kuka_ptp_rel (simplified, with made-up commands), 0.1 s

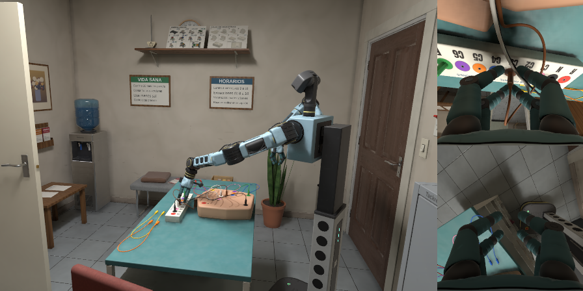R joints -38 132 9 124 -82 48 50, 373 -320 192, -2 -10 -99, -100 0 2, 24, tips 18 -20 131, 19 20 131, -19 20 131, -19 -20 131. L joints 59 43 -76 54 -120 61 148, 603 420 76, 23 20 -95, -66 76 0, 18, tips 19 17 131, 19 -16 132, -19 -4 129, -19 5 129. Torso joints 829. Base. Camera -498 1509 693, 60 -78 -19, -79 -62 2

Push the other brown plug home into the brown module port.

R: PTP_REL {A1 0.06, A2 -0.03, A3 -0.07, A4 0.06, A5 -0.06, A6 -0.02, A7 0.04}
R: GRIP(23.2)
L: PTP_REL {A1 -0.02, A2 0.08, A3 -0.01, A4 0.15, A5 -0.03, A6 0.01, A7 0.08}
L: SET_ring({ring_x 0.0, ring_y 1.8, ring_z 1.1})
